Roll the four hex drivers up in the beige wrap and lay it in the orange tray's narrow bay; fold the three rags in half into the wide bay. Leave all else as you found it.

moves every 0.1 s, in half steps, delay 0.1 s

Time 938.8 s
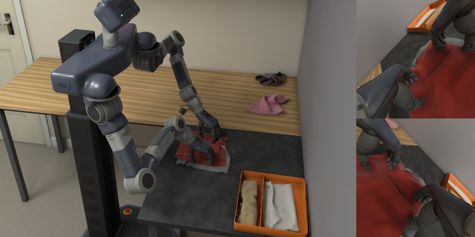C532 R522776601500600503599499510046t515516624i521577626m504577625r487578622l472580609e462742527 L531776641500600497414501550046t515484624i521423626m504422625r488421621l472420609e491686722

hold
Rt500499501
Rm500501501
Ri500501499
Rt500504500i500495499m500496500r500496500l500497500 Lt501496500i500504500m500504500r500504500l500505500
Rt500505500i500495500m500495500r500495500l500496500 L498502500t501495500i500505500m500505500r500505500l500506500
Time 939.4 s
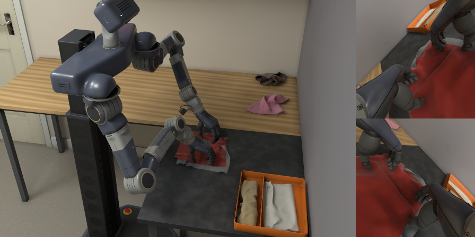C532 R522776601500600503599500511046t515516625i521577625m504578625r487578622l472580609e462742526 L531776641500600497414501550046t514484624i521423626m504422625r488421621l472420609e491686722

Rm500495500r500495500l500496500 Li500505500m500505500l500506500
R498504498t500505500i500496500m500495500r500495500l500496500 Lt500495500i500505500m500505500r500504500l500506500
Rt500505500i500495500m500495500r500495500l500496500 Li500506500m500505500r500504500l500506500
Rt500506500i500495500m500495500r500495500l500495500 Lt500496500i500506500m500505500r500504500l500505500
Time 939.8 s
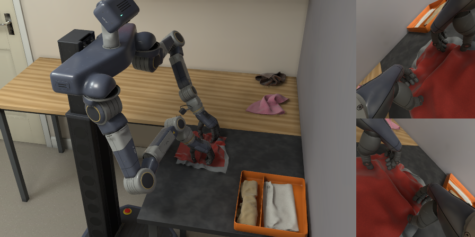C532 R522776601500600503599500511037t515519625i521571625m504571625r487571622l472575609e462742526 L531776641499600497414501550035t515480624i521429626m504429625r488427621l472429609e491686722

Rt500506500i500495500m500495500r500495500l500495500 Lt500495500i500506500m500505500r500504500l500505500
Rt500506500i500495500m500495500r500495500l500495500 Lt501495500i500506500m500505500r500504500l500505500
Rt500507499i500495500m500495500r500495500l500495500 Lt501495500i500506500m500505500r500504500l500505500
Rt500507499i500495500m500495500r500495500l500494500 Lt501495500i500506500m500505500r500504500l500505500
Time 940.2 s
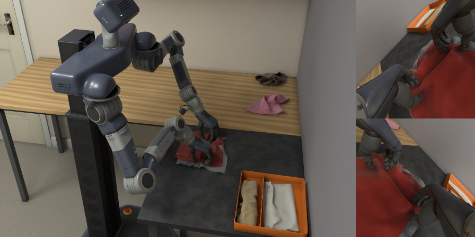C532 R522776601500600503599500511027t515523625i521565625m504566625r487565622l472569609e462742526 L531776640499600497414501550026t514476625i521436626m504435625r488432621l472434609e491686722

Rt500506500i500495500m500495500r500495500l501494500 Lt500495500i500507500m500505500r500504500l500505500
Rt500505500i500495500m500495500r500495500l501494500 Lt500494500i500507499m500505500r500504500l500505500
Rt500505500i500495500m500495500r500495500l500494500 L500504502502500500500t500494500i500508499m500505500r500504500l500505500
Rt500506500i500494500m500495500r500495500l500494500 Lt500494500i500507499m500505500r500504500l500505500
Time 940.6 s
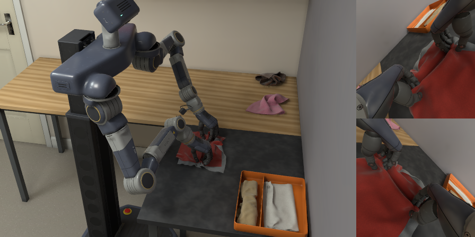C532 R522776601500600503599499511014t515530625i521558626m504560626r487558622l473561609e462742526 L531776640499600497414501550013t515470625i521444626m504441625r488437621l472442609e491686722

Rt500506500i500494500m500494500r500494500l500494500 Lt500493499i500506499m500505500r500504500l501505500
Rt500506500i500493500m500494500r500494500l500494500 Lt500493499i500507499m500505500r500504500l501505500
Rt500507500i500493499m500494500r500494500l500494500 Lt500493500m500505500r500504500l500505500
Rt500508499i500493498m500494499r500495500l500495500 Lt500498500i499506499m500505500r500504500l500504500
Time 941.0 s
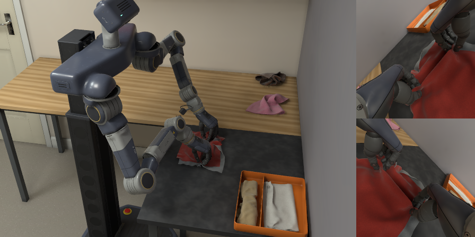C532 R522776601500600503599499511004t515534625i521553626m504554626r487551622l472553610e462742526 L531776640499600497414501551004t515466625i522448626m504446626r488443621l473448609e492686722

Rt500506499i500496499m500497499 Lt500495499i499503499m500501500r500505500
Rt501512497i499493498m500496498 Lt500490497i499506498m500503499r500509500
Rt501516495i498491497m500495498 Lt501485495i499507497m500503498
Rt501516495 Lt501484495i499508497m500504498
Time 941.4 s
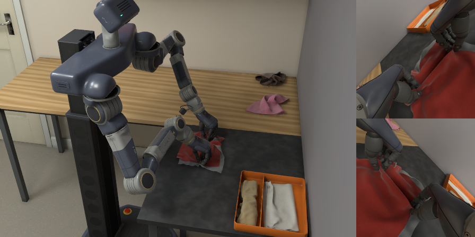C532 R522776601501600503599499511002t515535626i522552626m504553626r487548622l472549610e462742526 L531776640499600497414501551003t515466626i521450626m504448626r487449622l473451609e492686722

Rt501516495
Rm500494497
Ri500491497
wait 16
Le494508502
Le473528506
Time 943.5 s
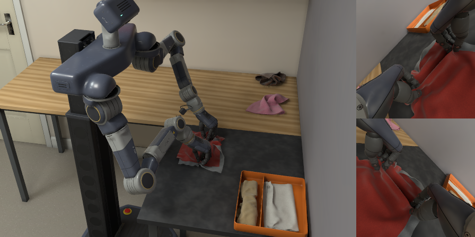C532 R522776601501600503599499511002t515535626i522551626m504553626r487548622l472549610e462742526 L531776640499600497414501551001t515465625i521450626m504448626r488453621l473451609e492686722

Le459540509
Le451550506
Le448552504
R498504498 L498502504e456542501
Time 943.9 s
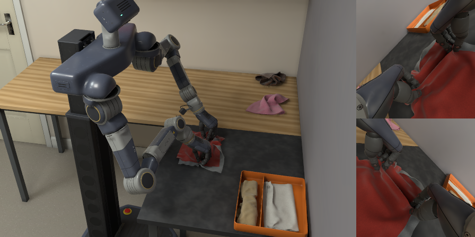C532 R522776601501600503599499511002t515535626i522551626m504553626r487548622l472549610e462742526 L531776640499600497414501551001t515465625i521450626m504448626r488453621l473451609e484693723

R498498498 L500496504e476520500
R498492498 L500490502
R498486498 L498486502
R498480498 L498480500
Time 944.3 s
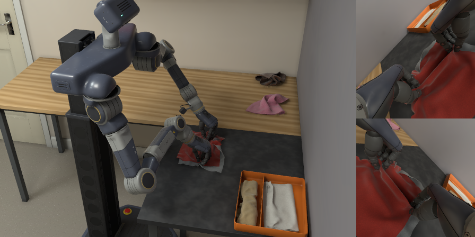C532 R522775601500600503599500511002t515535626i522551626m504553626r487548622l472549610e463742527 L532775640499600497414501550000t515464625i521450626m504448626r488453621l473451609e478698723

R498478498 L498478500
R498476498 L498476500
R498476498 L498476500
R498474498 L500474500
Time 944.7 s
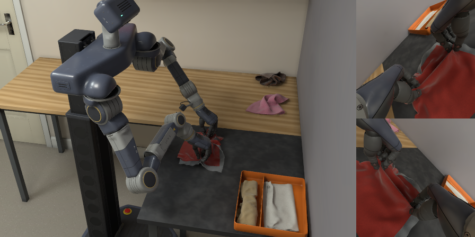C532 R522770601500600503599499511002t515535626i522551626m504553626r487548622l472549610e465741527 L531770641499600497414501550000t515464625i521450626m504448625r488453621l473451609e479695724

R500472496 L500472500
R500472496e518488497 L500472498
R500470496e518488497 L502470500
R500470498e518490499 L500470500
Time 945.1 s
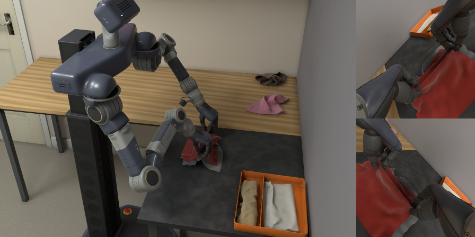C532 R523765601500600503599499511002t515535626i522551626m504553626r487547622l472549610e468739527 L532764640499600497414501550000t515464625i521449626m504448625r488453621l473451609e480690725

R498470498e518490501 L500470500
R500470496e518490501 L502470500
R500468496e518490501 L502468500
R500468496500500498500e518488501 L502468498
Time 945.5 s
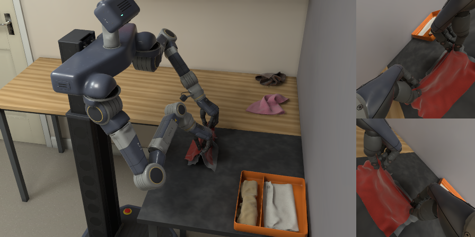C532 R523758600500600503599499511002t515535626i522551626m504553626r487547622l472549610e472737527 L532758640499600497414501550000t515464625i521449626m504448625r488453621l473451609e482684725

R502468496 L502468498500500498500
R502468496 L502468500498500498500
R502466496500500498500 L502466500498500498500e500464498
R502466496 L504466500e504460496
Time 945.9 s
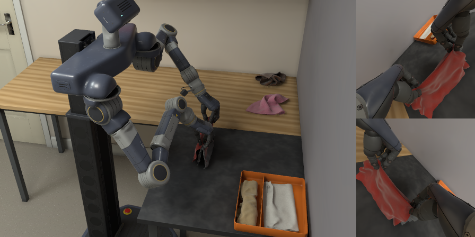C532 R524751600501600503599498511002t515535626i522551626m504553626r487547622l472549610e476734528 L533751640500600497414502550000t515464625i521449626m504448625r488453621l473451609e482678725

R504466494500500496500 L504466498498500498500e498464500
R504466494 L504464498498500496500
R502464496500500496500 L504462500498500496500
R502464496 L506464500498500496500
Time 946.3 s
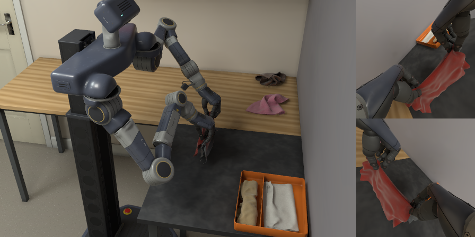C532 R526743599503600503599496511002t515535626i522551626m504553626r487547622l472549610e480731528 L535743640502600495414504550000t515464625i521449626m504448625r488453621l473451609e482670725

R504462494500500496500 L506464498498500496500
R504468494500500496500 L504466498
R502482496 L502480500500500498500
hold
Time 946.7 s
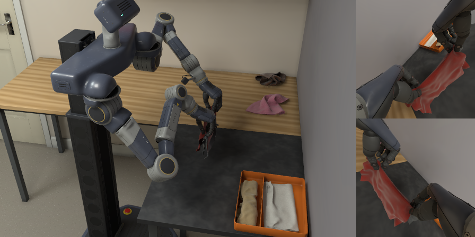C532 R527736599506600504599493511002t515535626i522551626m504553626r487547622l472549610e483728529 L536736639504600494414506550000t515464625i521449626m504448625r488453621l473451609e480663724

hold
hold
hold
hold
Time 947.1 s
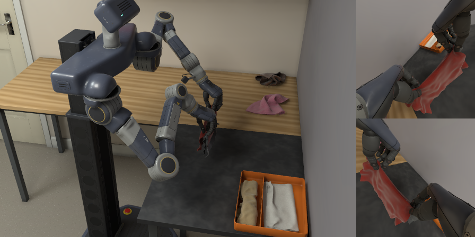C532 R527735599506600504599493511002t515535626i522551626m504553626r487547622l472549610e484728529 L536735639505600494414507550000t515464625i521449626m504448625r488453621l473451609e480663724

hold
hold
hold
hold
